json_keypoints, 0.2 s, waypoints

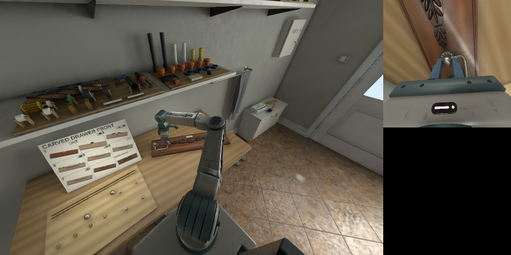R 586 -199 61, -1 0 -100, -78 63 0, 23. Base. Camera -14 93 768, 55 -50 -67, -67 -74 0
{"arm": {"points": [587.0, -199.1, 180.8, 603.1, -212.5, 60.7, 569.6, -185.6, 60.9]}, "base": [0.0, 0.0, 0.000]}

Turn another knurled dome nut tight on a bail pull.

{"arm": {"points": [587.0, -199.3, 181.7, 596.1, -210.4, 61.7, 576.7, -187.8, 61.8]}}
